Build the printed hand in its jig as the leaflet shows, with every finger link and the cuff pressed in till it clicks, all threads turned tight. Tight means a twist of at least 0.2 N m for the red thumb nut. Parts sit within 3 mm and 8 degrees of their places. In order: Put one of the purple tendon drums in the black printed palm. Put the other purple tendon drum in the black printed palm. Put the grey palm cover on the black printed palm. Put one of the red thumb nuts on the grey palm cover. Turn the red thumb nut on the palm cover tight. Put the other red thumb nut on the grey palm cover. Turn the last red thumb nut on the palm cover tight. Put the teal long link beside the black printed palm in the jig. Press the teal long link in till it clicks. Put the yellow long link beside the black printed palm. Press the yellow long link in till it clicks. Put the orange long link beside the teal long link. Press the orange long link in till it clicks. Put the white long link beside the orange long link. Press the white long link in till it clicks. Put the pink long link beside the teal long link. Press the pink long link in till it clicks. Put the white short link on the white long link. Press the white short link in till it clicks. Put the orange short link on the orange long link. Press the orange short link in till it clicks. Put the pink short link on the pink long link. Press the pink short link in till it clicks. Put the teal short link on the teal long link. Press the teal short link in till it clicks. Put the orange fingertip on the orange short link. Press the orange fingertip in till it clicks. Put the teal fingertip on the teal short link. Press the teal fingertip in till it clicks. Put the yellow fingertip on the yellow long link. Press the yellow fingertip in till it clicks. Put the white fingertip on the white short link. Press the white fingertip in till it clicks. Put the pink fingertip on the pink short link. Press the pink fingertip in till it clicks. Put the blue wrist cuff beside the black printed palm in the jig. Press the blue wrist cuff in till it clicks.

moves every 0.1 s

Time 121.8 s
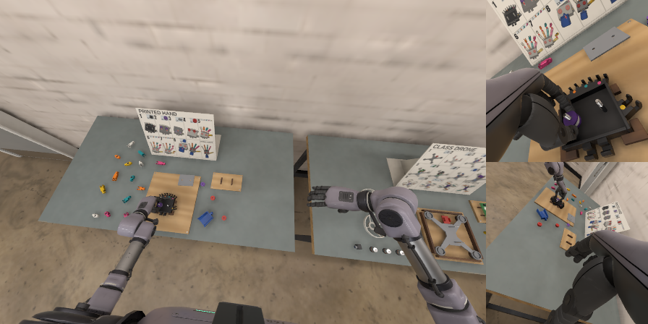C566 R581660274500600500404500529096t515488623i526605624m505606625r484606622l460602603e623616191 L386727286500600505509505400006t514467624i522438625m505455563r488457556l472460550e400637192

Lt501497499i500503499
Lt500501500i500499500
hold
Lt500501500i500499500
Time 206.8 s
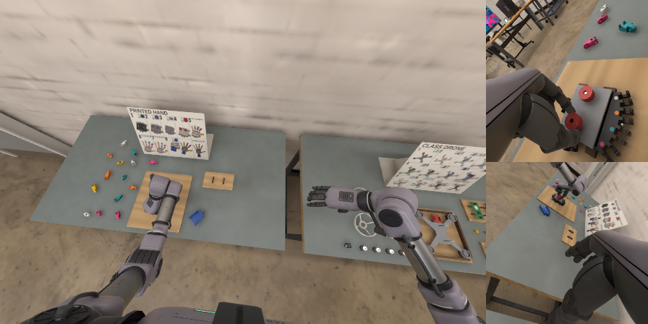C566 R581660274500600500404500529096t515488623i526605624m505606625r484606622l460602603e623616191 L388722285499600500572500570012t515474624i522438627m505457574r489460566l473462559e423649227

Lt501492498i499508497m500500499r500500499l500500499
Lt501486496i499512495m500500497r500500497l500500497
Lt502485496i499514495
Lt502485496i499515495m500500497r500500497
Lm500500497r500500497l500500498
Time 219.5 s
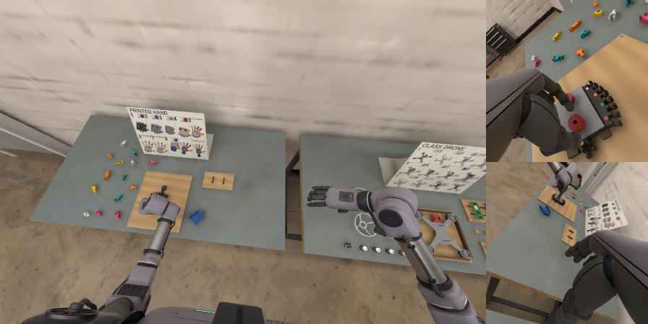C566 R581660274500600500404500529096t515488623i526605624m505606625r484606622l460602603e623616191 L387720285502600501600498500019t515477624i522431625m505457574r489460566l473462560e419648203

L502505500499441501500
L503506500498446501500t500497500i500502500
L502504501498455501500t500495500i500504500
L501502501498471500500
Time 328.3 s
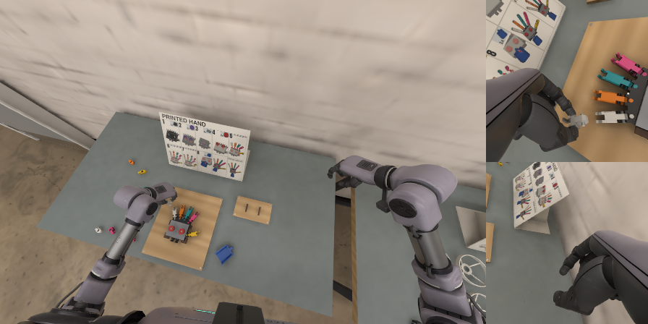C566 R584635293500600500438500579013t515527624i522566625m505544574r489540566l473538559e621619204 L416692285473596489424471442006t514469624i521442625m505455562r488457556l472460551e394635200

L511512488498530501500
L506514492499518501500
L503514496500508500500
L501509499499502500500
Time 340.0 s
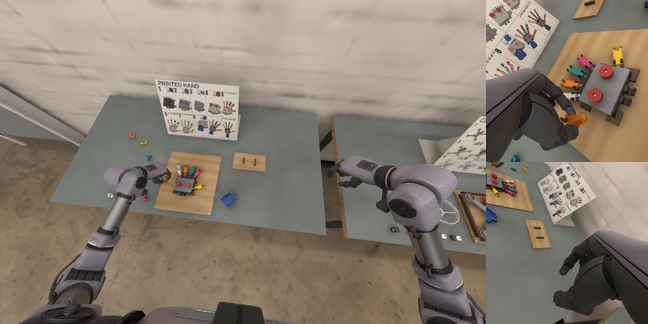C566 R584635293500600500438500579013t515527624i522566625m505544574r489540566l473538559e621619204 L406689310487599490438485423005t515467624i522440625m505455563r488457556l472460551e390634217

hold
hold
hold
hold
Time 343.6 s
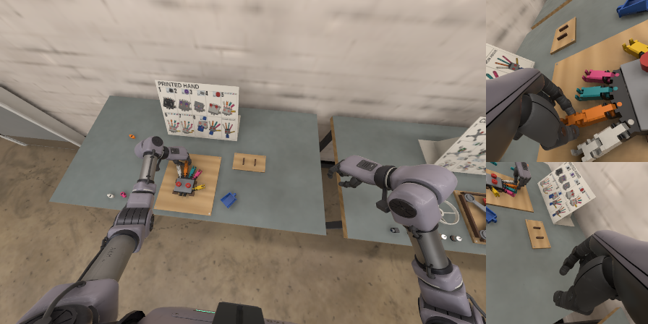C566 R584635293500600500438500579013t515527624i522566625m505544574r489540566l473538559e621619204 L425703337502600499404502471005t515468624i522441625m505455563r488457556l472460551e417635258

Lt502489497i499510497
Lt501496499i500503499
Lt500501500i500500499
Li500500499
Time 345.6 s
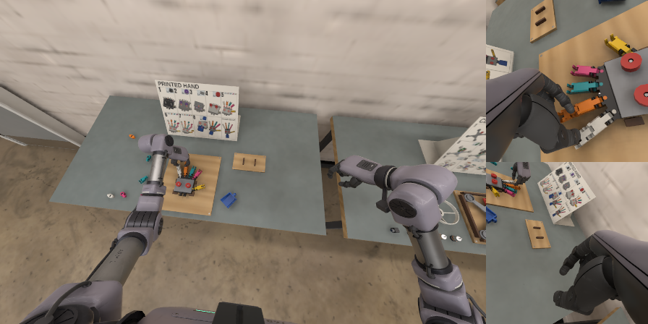C566 R584635293500600500438500579013t515527624i522566625m505544574r489540566l473538559e621619204 L421698334473596494406473478013t515473624i522434625m505456574r489460566l473462560e423638256

L502510500
L502512500
L502514499i500495502
L500514498i501491503
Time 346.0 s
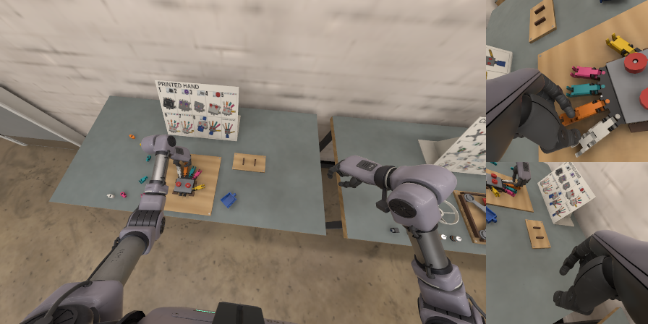C566 R584635294500600500438500579013t515527624i522566625m505544574r489540566l473538559e621620204 L423700334474596494406473478008t515473624i521445621m505456574r489460566l473462560e425638257

L498513498i501487505
Li501483506
Li502479507
Li502476507
Li502473507
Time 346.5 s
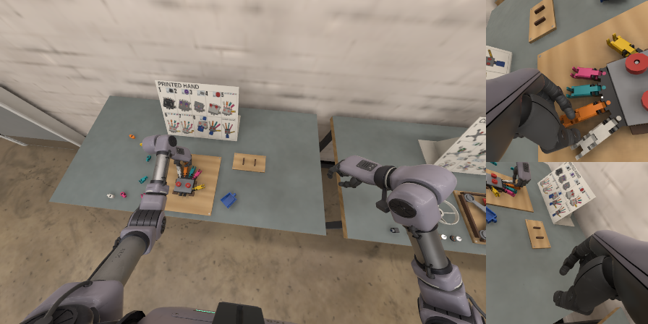C566 R584635294500600500438500579013t515527624i522566625m505544574r489540566l473538559e621620204 L423701334474596494406473478007t515473624i521446621m505456574r489460566l473462560e425638257

L495509497i503471507
L493499497i503469507
L491488497i503469506
L491486494500498499500i502473503
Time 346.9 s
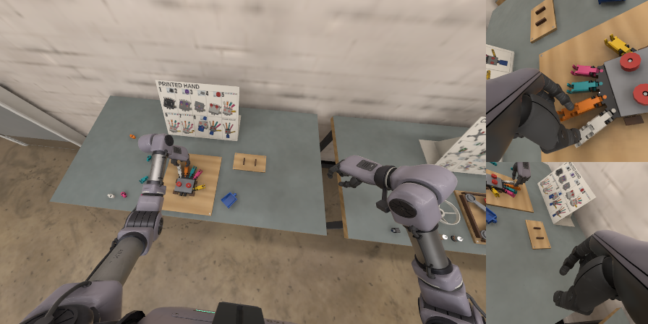C566 R584635294500600500438500579013t515527624i522566625m505544574r489540566l473538559e621619204 L420696334473596494406473478020t515473624i523420628m505456574r489460566l473462560e423638256

L489488489500496498500i501486500
L477490480501493497500t500503500i499508499
L466492472502490495500i499516498
L460497466502488493500t500503500i499515498
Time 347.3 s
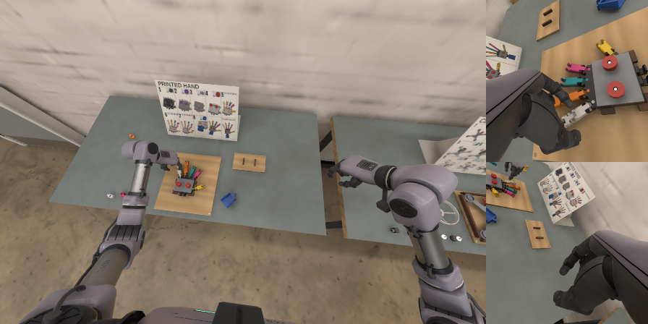C566 R584635294500600500438500579013t515527624i522566625m505544574r489540566l473538559e621619204 L410693325479598493408478467019t515475624i523426626m505456574r489460566l473462560e410639246

L457500463503486492500
L455501461503486493500i500503500
L455501461503486493500
L456501462504486492500
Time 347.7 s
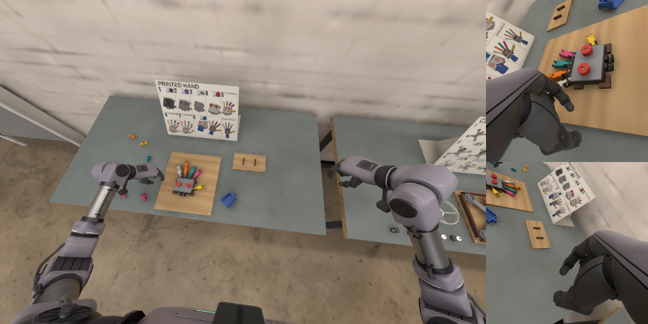C566 R584635294500600500438500579013t515527624i522566625m505544574r489540566l473538559e621619204 L392693309490599494415489448018t515476624i522431626m505456574r489460566l473462560e384627225

L457501462505486493500
L461501465504487494500
L466501470504489495500
L476501480503492496500
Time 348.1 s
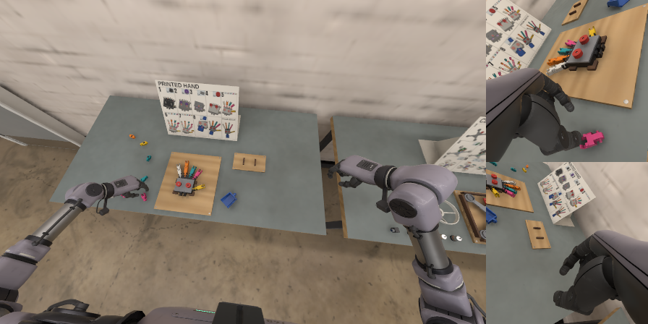C566 R584635293500600500438500579013t515527624i522566625m505544574r489540566l473538559e621619204 L377694295499600499425499434018t515476624i522431626m505456574r489460566l473462560e365603214

L485501488502495498500
L493501494
hold
hold
hold
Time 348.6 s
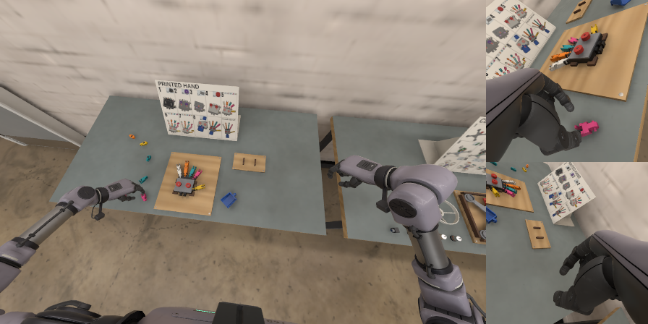C566 R584635293500600500438500579013t515527624i522566625m505544574r489540566l473538559e621619204 L374694293500600501427500432018t515476624i522431626m505456574r489460566l473462560e362596214

L500508500
L500516500
L501523500
L501524501t500499500i500503500
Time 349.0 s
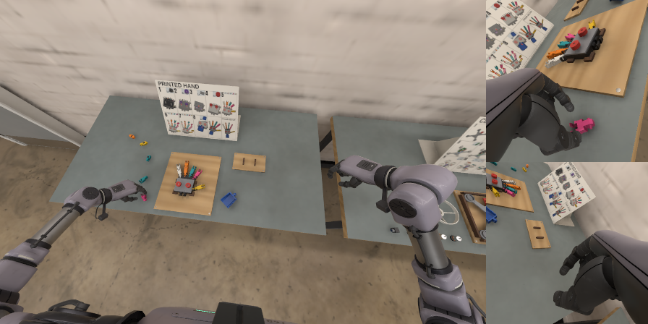C566 R584635293500600500438500579013t515527624i522566625m505544574r489540566l473538559e621619204 L374699293500600500427500432018t515476624i522431626m505456574r489460566l473462560e366605213

L500519501t500495500i499506500
L500511500i499506500
L500504500t500495500i499507500
Lt500496500i499507500
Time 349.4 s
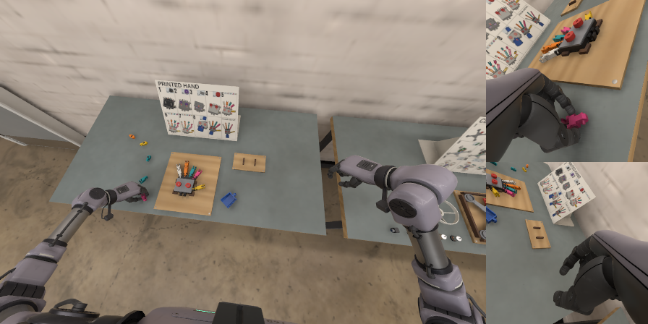C566 R584635293500600500438500579013t515527624i522566625m505544574r489540566l473538559e621619204 L375705293500600500427500432010t515472624i522437626m505456574r489460566l473462560e370613213

Lt500496500i499507500
Lt500496500i499507499
Lt501496499i500506498
Lt501491497i499510496m500500498r500500498l500500498
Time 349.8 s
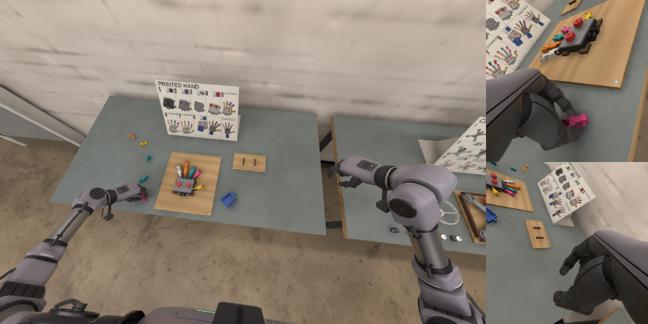C566 R584635293500600500438500579013t515527624i522566625m505544574r489540566l473538559e621619204 L375705293500600500427500432007t515471625i521442626m505456574r489460566l473462560e370613213

Lt502485495i499514494m500500497r500500497
L500498500m500500497l500500497
L500490500t503484495i499515494m500500497r500500497
L501480501499501500500t503485496m500500497r500500497l500500498
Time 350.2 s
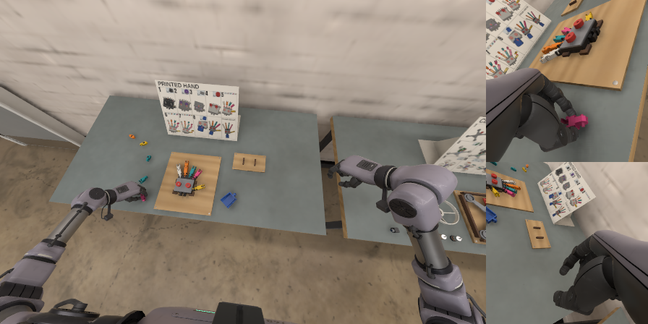C566 R584635293500600500438500579013t515527624i522566625m505544574r489540566l473538559e621619204 L375703293500600500427500432005t514469624i521443626m505456571r489460563l473462557e369611213

L509473505499504501500m500500497l500500498
L519472510499508502500m500500497r500500497l500500498
L532480516498514503500
L541490521498518504500t504485496m500500497r500499497l500499498
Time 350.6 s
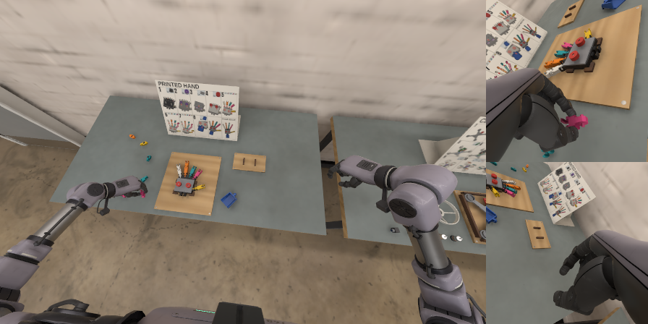C566 R584635293500600500438500579013t515527624i522566625m505544574r489540566l473538559e621619204 L382693297497600499419496441005t513469624i521443626m505456567r489460559l473462555e366606215

L548497524498520505500
L550499525499521506500m500500497r500499498l500499498
L551499526499521506500
L550499525499521506500
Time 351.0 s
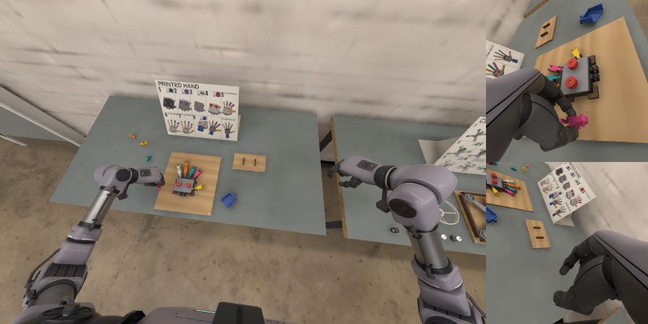C566 R584635293501600500438501579013t515527624i522566625m505544574r489540566l473538559e621620204 L402692307489599499406489467005t514469624i521443626m505456564r488459557l473461552e385629223

L550499525500522506500m500499499r500498499l500499498
L550500525500522506500
L551500525500522507500
L551500525501522507500
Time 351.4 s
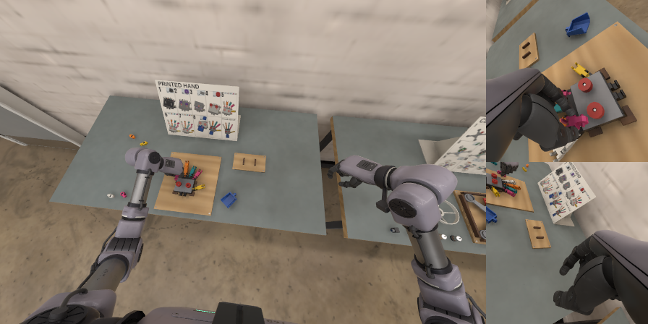C566 R584635293501600500438501579013t515527624i522566625m505544574r489540566l473538559e621620204 L423692318480598504402480498005t514469624i521443626m505455563r488457556l472460551e413642239

L549500524502521506500
L549501523502521506500
L543506520502519505500
L533511515502515504500
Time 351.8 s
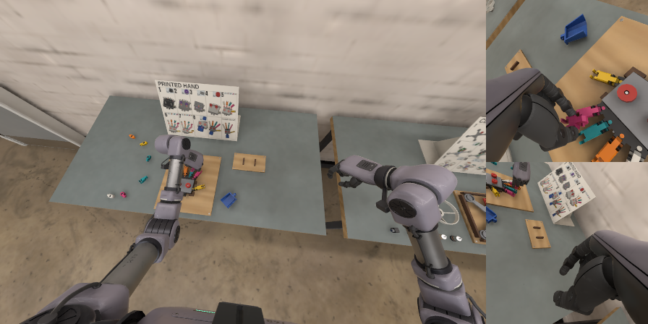C566 R584635294501600500438501579013t515527624i522566625m505544574r489540566l473538559e621620204 L442692328475596514407473526005t514469624i521443626m505455563r488457556l472460551e438643252

L519514509501509503500
L509514504
L502509501t505485496
hold
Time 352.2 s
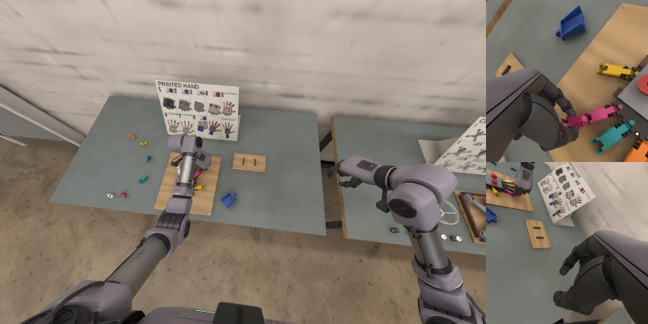C566 R584635293500600500438500579013t515527624i522566625m505544574r489540566l473538559e621619204 L447697330474595516410470533005t514469624i521443626m505455563r488457556l472460551e445641255

hold
L500504499502496498500
L501507499502492498500
L500506498502493498500
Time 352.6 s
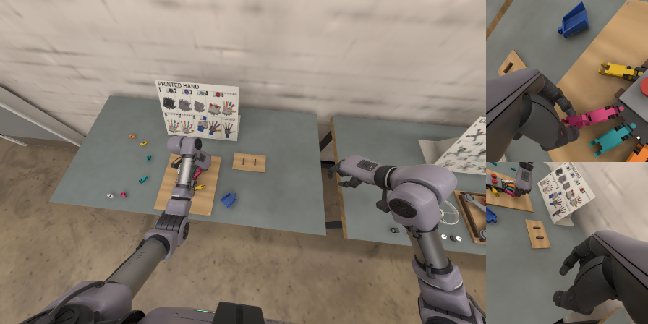C566 R584635293500600500438500579013t515527624i522566625m505544574r489540566l473538559e621619204 L448699330475595517408471527006t515469624i521443626m505455563r488457556l472460551e444642253

L501503500501497499500
L501501499500500499500
L501501499498501498500
L499502500495500492500
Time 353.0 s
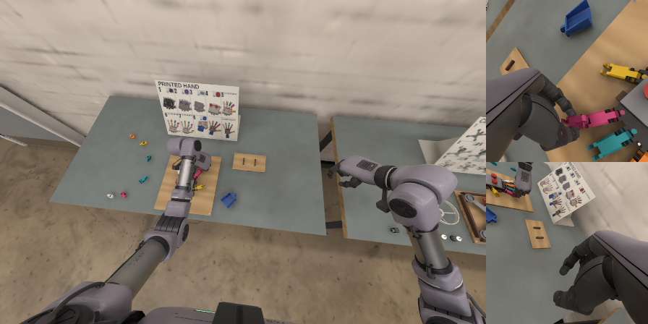C566 R584635294500600500438500579013t515527624i522566625m505544574r489540566l473538559e621619204 L448700330476596517407472525006t515470624i521443626m505455563r488457556l472460551e443643253

L497503502491500487500
L496504502490500485500
L496504503491500486500
L497505502494500490500
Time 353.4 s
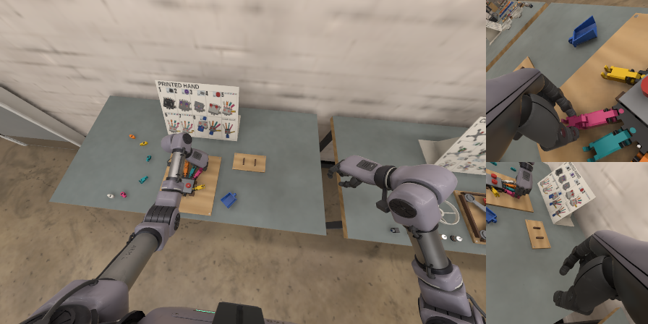C566 R584635294500600500438500579013t515527624i522566625m505544574r489540566l473538559e621619204 L447701330495600503404494528006t514470625i521443626m505455563r488457556l472460551e436637261

L498505501496499494500
L499503500498499497500
hold
hold
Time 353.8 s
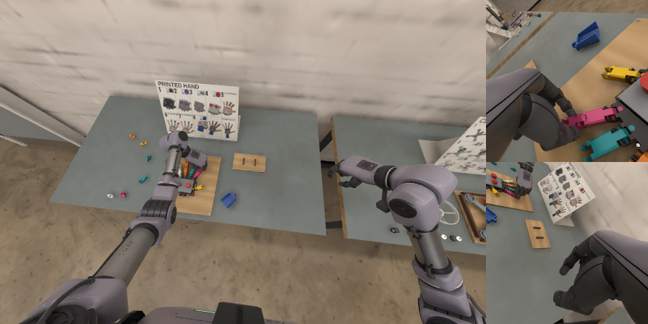C566 R584635294500600500438500579013t515527624i522566625m505544574r489540566l473538559e621619204 L447702330501600499404501527006t514470625i521443626m505455563r488457556l472460551e434635264

hold
Lt502492498i499507498
Lt501500500i500501500
Lt500501500i500499500
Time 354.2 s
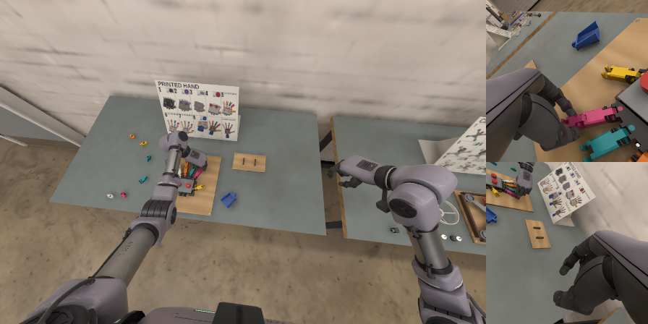C566 R584635293500600500438500579013t515527624i522566625m505544574r489540566l473538559e621619204 L447702331501600500404501527007t514470625i521442626m505455563r488457556l472460551e434635264

Lt500501500
Lt500501500i500500499
Lt500501500i500499500
Lt500505500i500495500m500500501
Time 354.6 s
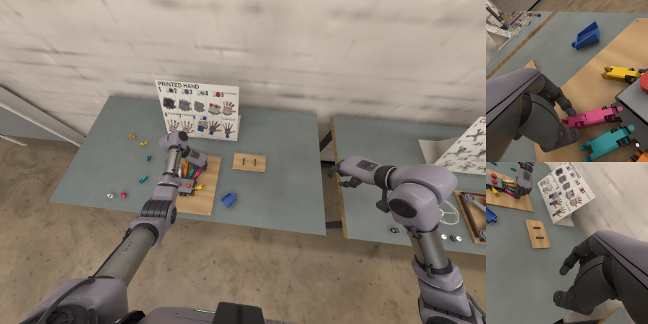C566 R584635293500600500438500579013t515527624i522566625m505544574r489540566l473538559e621619204 L447703330501600500404501527009t514472625i522441626m505455563r488457556l472460551e434635264

Lt501505500i501491500m500501505r500502504l500501504
Lt501503500i501494500m500500506r500501505l500501505
Lt501499500m500500506r500501505l500501506
Lt500497500m500500506r500501506l500501505
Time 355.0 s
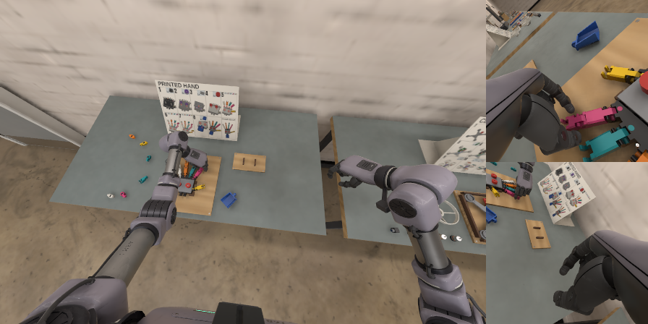C566 R584635293500600500438500579013t515527624i522566625m505544574r489540566l473538559e621619204 L447703330501600500404501527016t515476625i522434626m505456569r488458560l473461555e434635264

Lm500501505l500501504
L500497500r500501504
L500493500500501501500r500501502
L497490499502502506500m500500501
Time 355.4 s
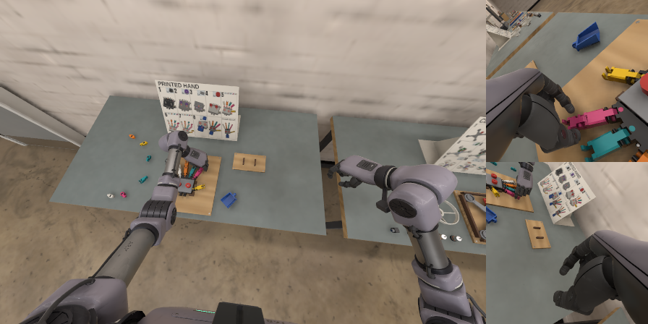C566 R584635293500600500438500579013t515527624i522566625m505544574r489540566l473538559e621619204 L447702331501600500404501527013t515473625i522434626m505457574r489459565l473462559e434635264

L492489499505505514500
L489491498506506518500
L490493498505505517500
L493498499504503512500
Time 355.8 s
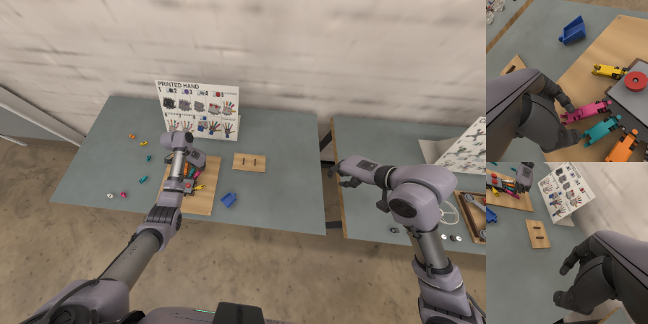C566 R584635293500600500438500579013t515527624i522566625m505544574r489540566l473538559e621619204 L442697330479598508408478533013t515473625i522434626m505457574r489460566l473462559e438639259

L497502499
L500506499
L501509499
L502511499
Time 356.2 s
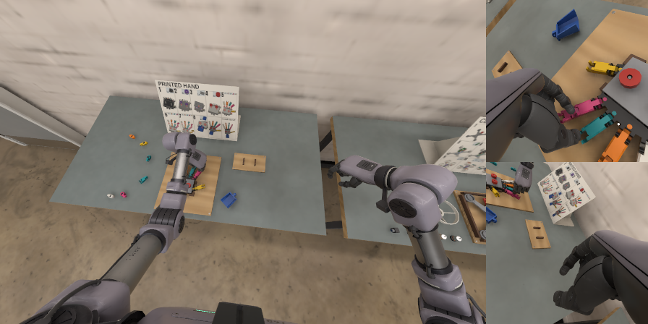C566 R584635294500600500438500579013t515527624i522566625m505544574r489540566l473538559e621619204 L442699330475596510410473534012t515473625i522437625m505457574r489460566l473462559e440640258

L501514498
L500515498i500494502
L499515498i501490503
L498514499i501486505
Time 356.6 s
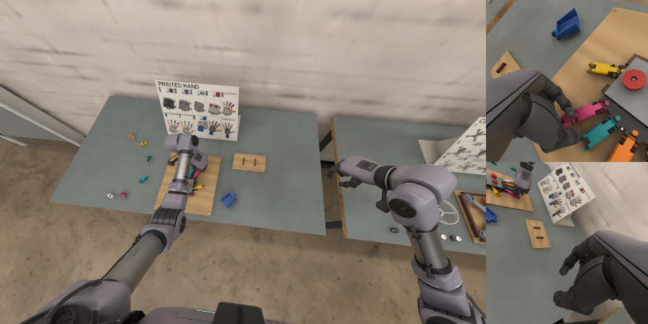C566 R584635293500600500438500579013t515527624i522566625m505544574r489540566l473538559e621620204 L443700329475596509410474534007t515473625i521445621m505457574r489460566l473462559e441640258

Li501482506
Li502478507
Li502475507
Li502473507
L495505500i502471507
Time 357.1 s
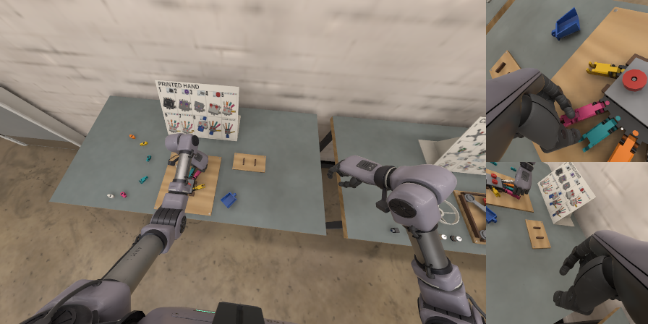C566 R584635294500600500438500579013t515527624i522566625m505544574r489540566l473538559e621620204 L443700330475596509410473534008t515473625i521444621m505457574r489460566l473462559e441640258

L493493501i503469507
L492487501500497500500i503470505
L492487498500492499500
L484489497500482499500t500501500i500499500
